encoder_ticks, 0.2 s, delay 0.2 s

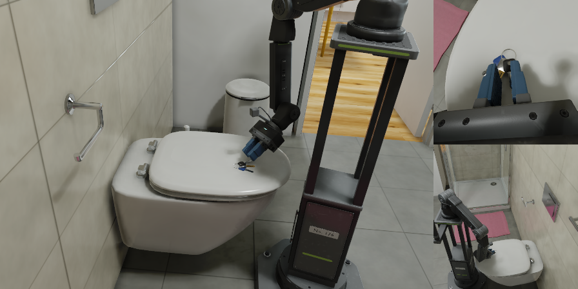R joints 35 108 83 100 53 -13, 270 -4 41, 48 63 -62, 80 -61 0, 17. Camera 69 1002 668, 26 -82 -51, -94 -33 5
2450,3277,2987,3186,2653,1896,17

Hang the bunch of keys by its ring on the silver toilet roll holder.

2450,3294,2955,3174,2650,1915,17
